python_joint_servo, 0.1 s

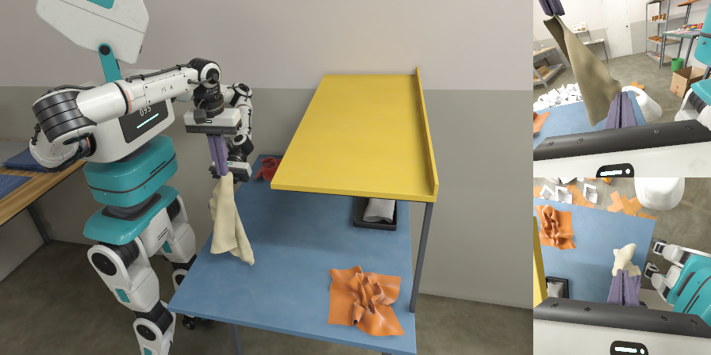R joints 124 26 -104 98 122 -86 150, 420 -76 351, -1 6 -100, -99 -12 0, 2. L joints 52 56 -86 121 128 -22 -77, 331 -17 178, 2 -95 -32, -100 -1 -1, 2. Torso joints 408. Base. Camera 887 -815 841, -36 77 -52, 92 37 -9
right.servo_j([2.161, 0.460, -1.815, 1.706, 2.127, -1.493, 2.618])
right.gripper.move(0.002)
left.servo_j([0.908, 0.984, -1.503, 2.108, 2.234, -0.380, -1.352])
left.gripper.move(0.002)
torso.move(0.408)
base.move(0.000, 0.000, 0.000)

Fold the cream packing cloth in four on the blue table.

right.servo_j([2.158, 0.461, -1.824, 1.733, 2.109, -1.474, 2.646])
right.gripper.move(0.000)
left.servo_j([0.994, 1.017, -1.503, 2.102, 2.228, -0.546, -1.311])
left.gripper.move(0.000)
